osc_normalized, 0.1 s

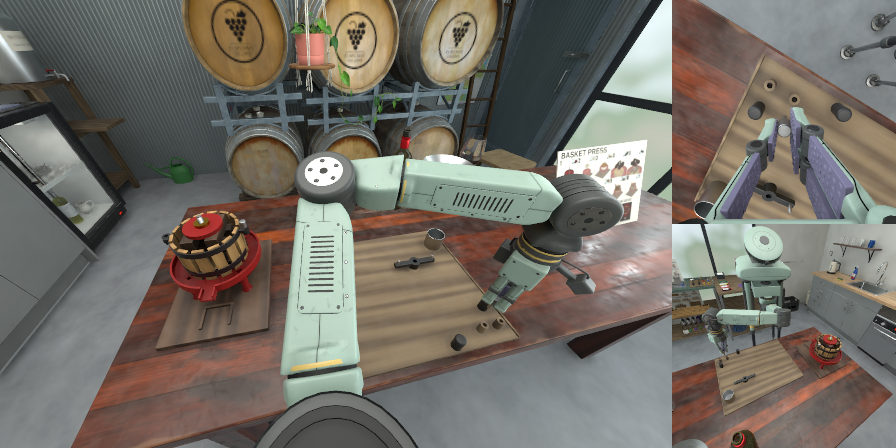R 509 -350 124, 2 -3 -100, -66 75 -4, 14. Base. Head 0 40. Camera 241 0 554, 77 0 -64, 0 -100 0

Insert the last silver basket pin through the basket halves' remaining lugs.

[0.029, 0.161, 0.046, -0.016, -0.026, -0.007, 0.90, 0.000, 0.000, 0.000, 0.000, 0.000]
